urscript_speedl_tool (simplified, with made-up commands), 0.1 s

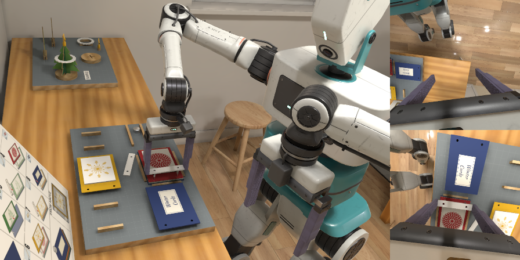R 6 721 875, 0 100 0, -94 0 -33, 107. L 221 533 510, 0 100 0, 57 0 -82, 128. Base. Camera 792, 7 55 83, 99 -12 0

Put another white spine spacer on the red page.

right: speedl(in_tool([0.003, 0.001, 0.022, 0.00, 0.00, 0.00]), a=5)
right: rq_move(51)
left: speedl(in_tool([0.000, 0.000, 0.000, 0.00, 0.00, 0.00]), a=5)
left: rq_move(0)
set_base([0.000, 0.000, 0.00])
